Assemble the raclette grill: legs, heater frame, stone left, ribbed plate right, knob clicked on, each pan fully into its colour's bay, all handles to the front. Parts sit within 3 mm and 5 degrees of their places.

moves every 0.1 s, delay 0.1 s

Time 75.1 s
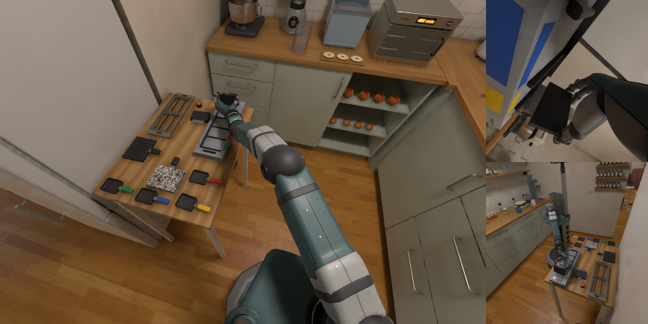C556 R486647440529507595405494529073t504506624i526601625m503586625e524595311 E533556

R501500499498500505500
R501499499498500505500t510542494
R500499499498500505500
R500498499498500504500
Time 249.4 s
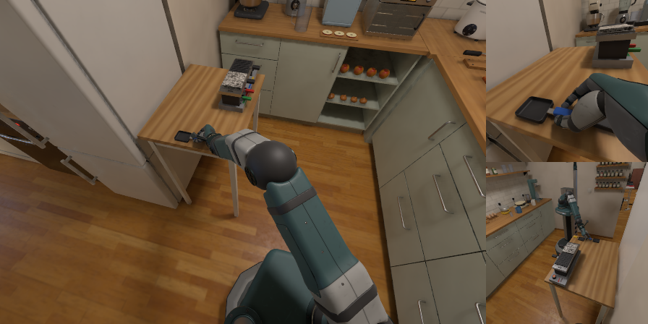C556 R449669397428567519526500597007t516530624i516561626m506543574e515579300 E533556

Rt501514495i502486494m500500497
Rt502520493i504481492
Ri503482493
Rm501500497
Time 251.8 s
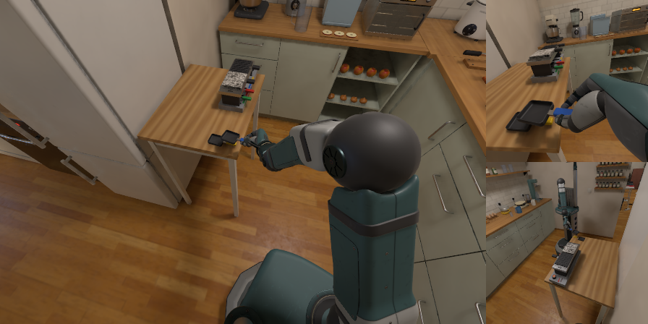C556 R505651378434565539551500586005t515531624i516559626m507545563e539547284 E533556

hold
R501500499
hold
hold
B502500500
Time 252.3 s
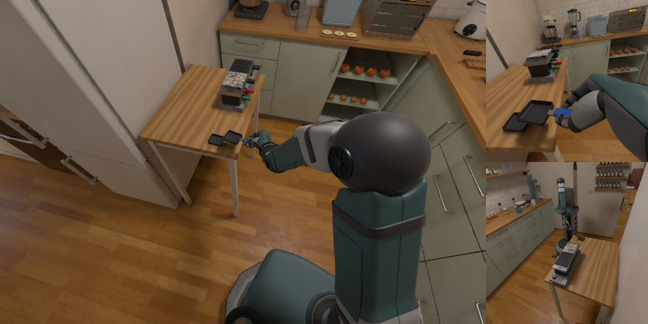C556 R507651377435565539552500586005t515531624i516559626m507545563e540546283 E533556

B508500500
B517500500
B526500500
B534500501
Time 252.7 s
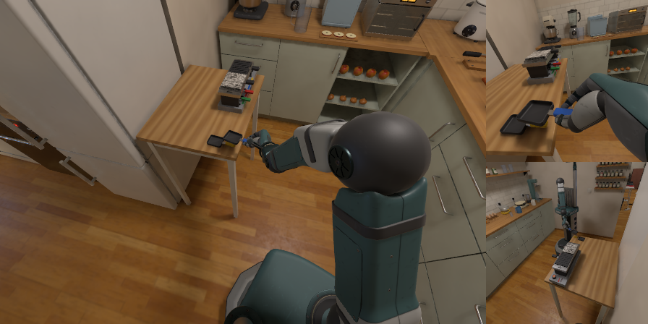C556 R507651377435565539552500586005t515531624i516559626m507545563e540546284 E533556

B541500501
B548500501
B555500501
B560500502
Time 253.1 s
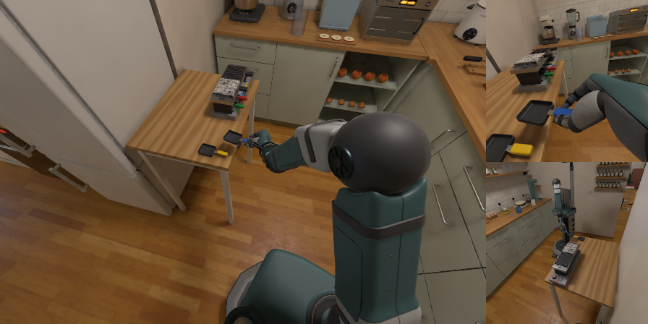C556 R507651377435565539552500586005t515531624i516559626m507545563e540546283 E533556

B564500502
B567500502
B570500502
B571500501
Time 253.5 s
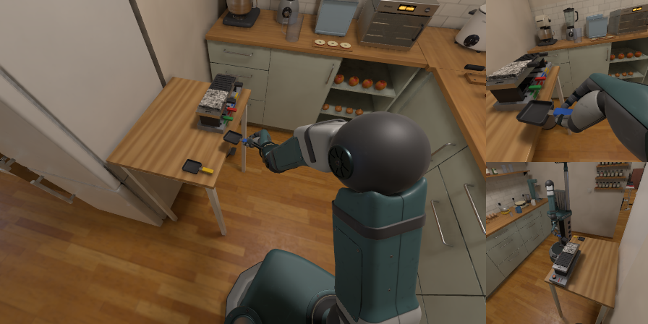C556 R507651377435565539552500586005t515531624i516559626m507545563e540546283 E533556

B570500501
B568500502
B566500502
R500500500 B562500501
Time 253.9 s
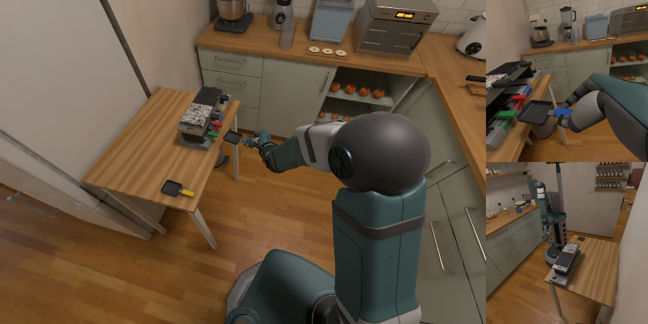C556 R507651377435565539552500586005t515531624i516559626m507545563e540546283 E533556

B558500501
B553500501
B546500501
B538500501
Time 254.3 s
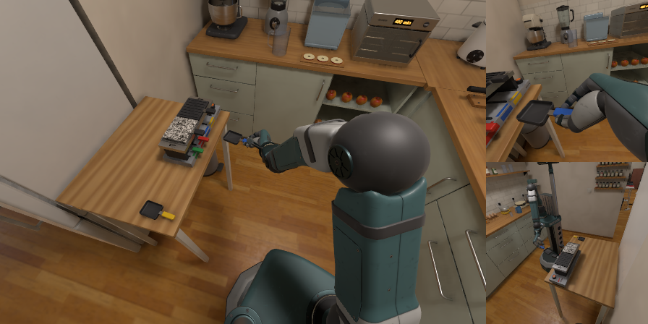C556 R507651377435565539552500586005t515531624i516559626m507545563e540546283 E533556

B530500501
B522500501
B514500500
hold
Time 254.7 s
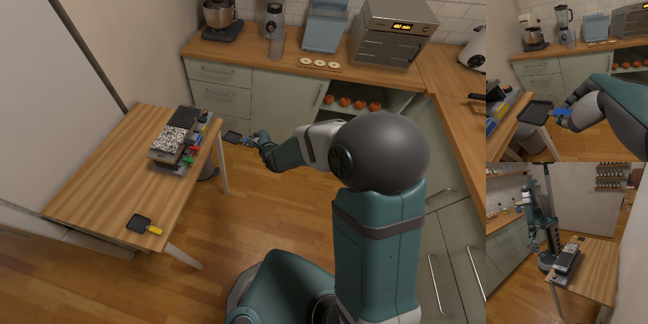C556 R506651377435565539552500586005t515531624i516559626m507545563e540546283 E533556

hold
R499499499 B500500500
R495500501500499500500
R488501503500498501500
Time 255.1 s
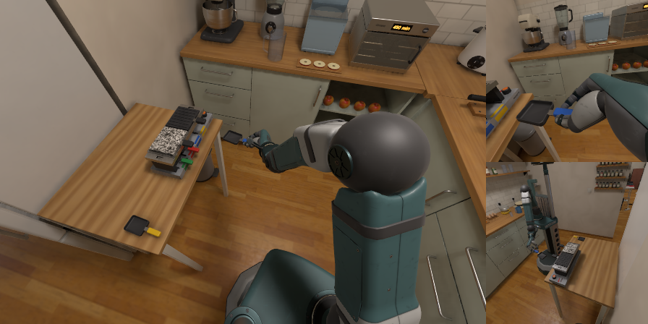C556 R507651377435565539552500586005t515531624i516559626m507545563e540546283 E533556

R476501504500497501500
R465501506500495501500
R455502507501493502500
R448503507501493502500
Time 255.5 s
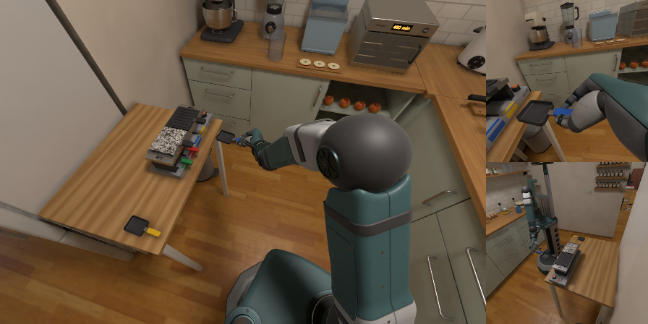C556 R497652379432564536547501588005t515531624i516559626m507545563e536549285 E533556

R451504507500493502500
R458505508500494501500
R463506509501495500500
R467506510501495500500
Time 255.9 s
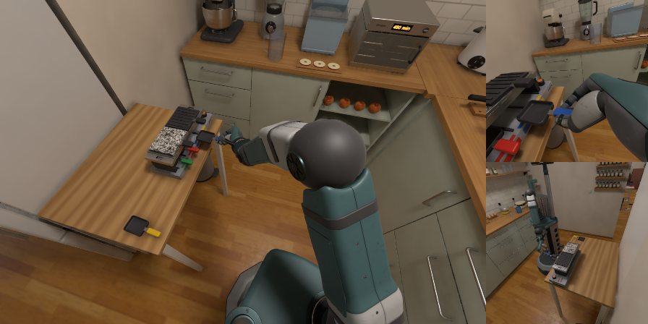C556 R477654383428563529538501592005t515531624i516559626m507545563e528555289 E533556

R475505508501496500500
R483503505
hold
R498500500
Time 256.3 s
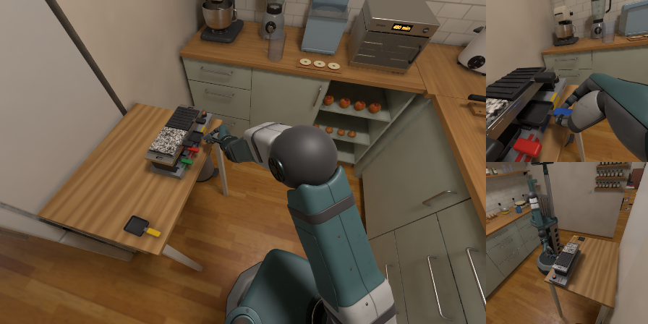C556 R465656386426563526533500594005t515531624i516559626m507545563e523560292 E533556

hold
hold
R496500502500499500500
R490501504
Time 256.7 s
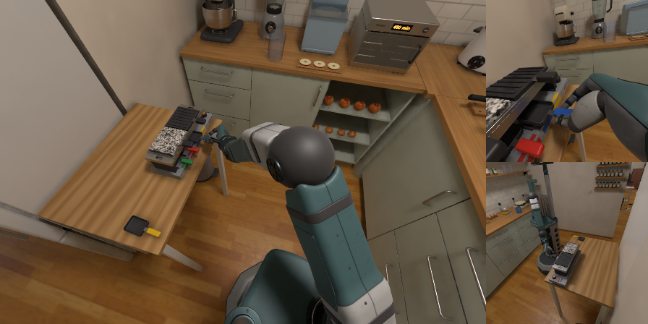C556 R465656386426562526533500594005t515531624i516559626m507545563e523561292 E533556

R485502506499499500500
R482503507499499501500
R482503507499499501500
R484504507499499501500
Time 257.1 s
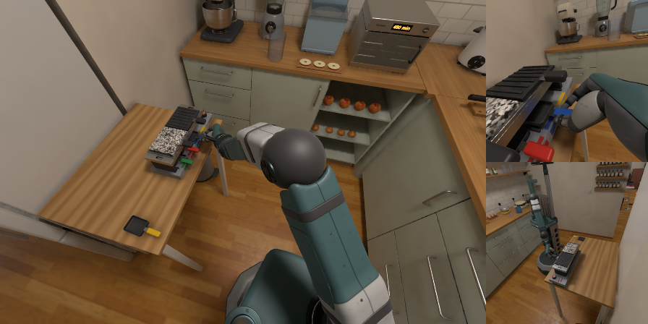C556 R459657389426562524531501595005t515531624i516559626m507545563e520564293 E533556

R489504505
R494505502
R498503500
R499502498500500500500
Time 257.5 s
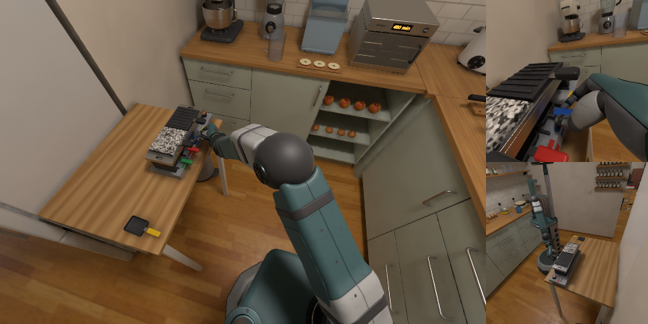C556 R454659391425562522530502595005t515531624i516559626m507545563e518568295 E533556

R500502498
R500501498
R500501500
R500501501
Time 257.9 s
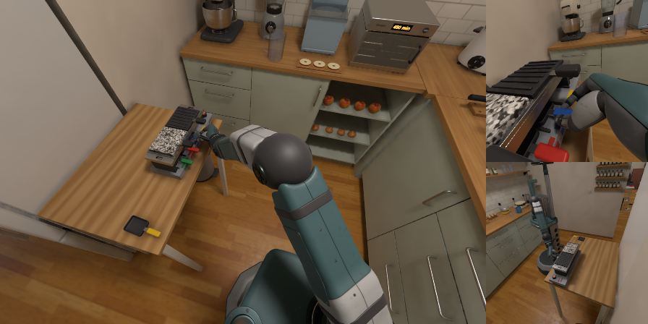C556 R453660390425562522530503595005t515531624i516559626m507545563e518568295 E533556

hold
R500500500
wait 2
Rt501510498i501490497
Rt499500500i500499500
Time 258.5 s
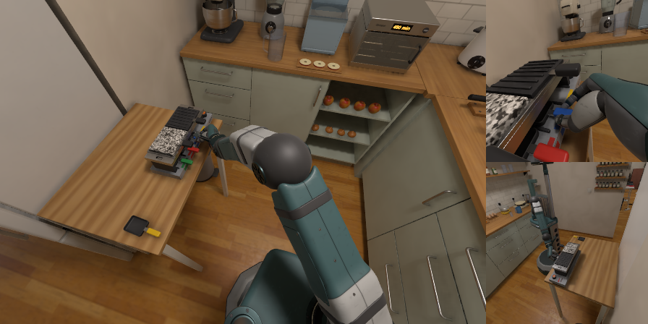C556 R453660391425562522530503595005t515531624i516559626m507545563e517569295 E533556

Rt500498500i500502500
Rt500496500i499504500
Rt501493499i500510499m500500502
Rt501493500m500499505
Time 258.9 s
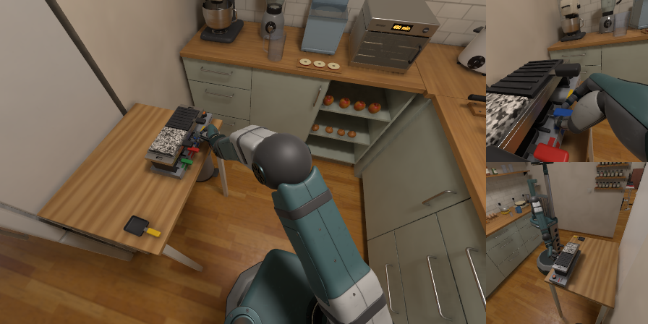C556 R453660391425562522530503595010t515528624i515562626m507545563e517569295 E533556

Rt500498500i500506500m500499504
Ri500501500m500499507
Rm500500506
Rt500501500m500500502
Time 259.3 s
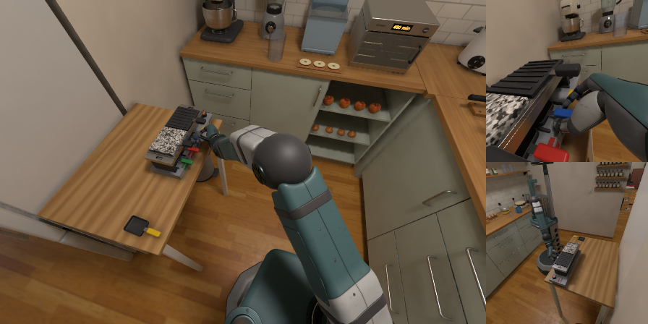C556 R453660391425562522530503595017t515524624i515569625m507543570e517569295 E533556

R501500499m500500502
R502499499m500500502
hold
hold
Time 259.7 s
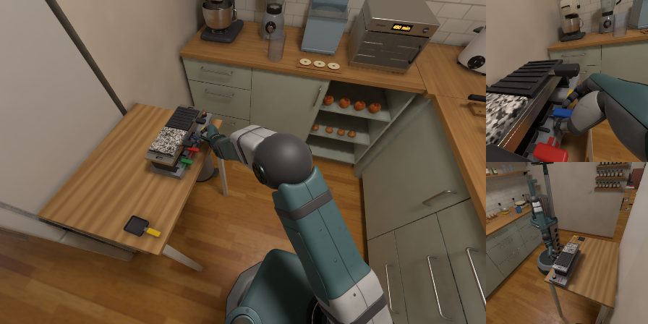C556 R454660390425562522530502595016t515525624i515569625m507543573e518568295 E533556

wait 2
R506499498500501500500
R513498496t500498500i500501500
R521496493500502500500
R527493488500503500500t500499500
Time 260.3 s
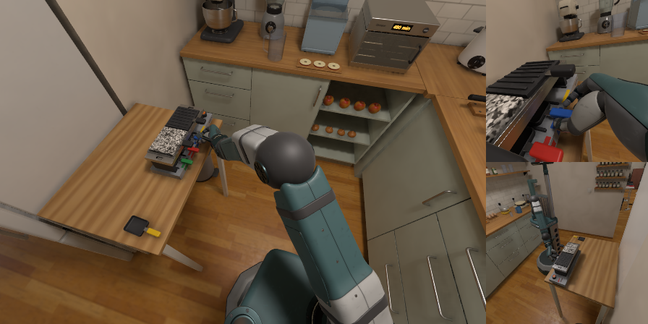C556 R456660390425562523531502595017t515525624i515569625m507543574e519567295 E533556

R530489479
R530486471501501499500
R527485468501501498500
R524487470
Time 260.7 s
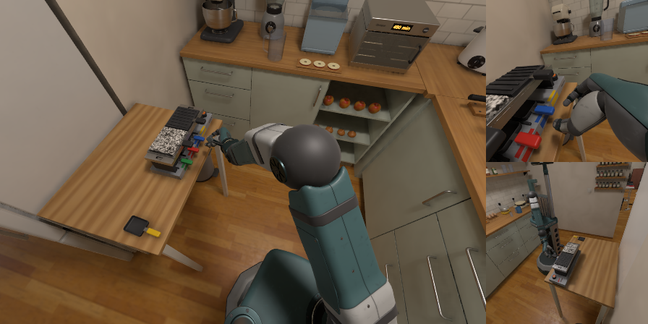C556 R468655381426562526534501594018t515523624i515570625m507543574e524557289 E533556

R517490477501500499500
R509494486
R503498493
hold
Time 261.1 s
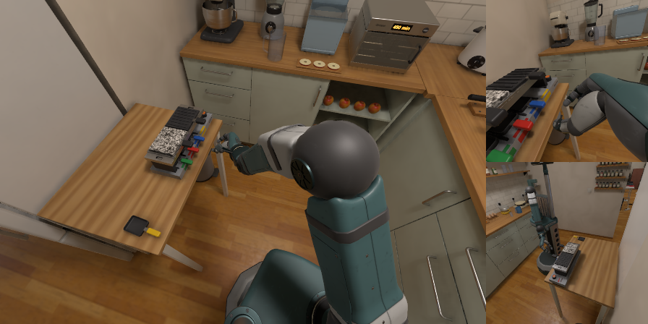C556 R476651372427563527535499594018t515523624i515570625m507543574e529549283 E533556

R500499500
hold
hold
hold
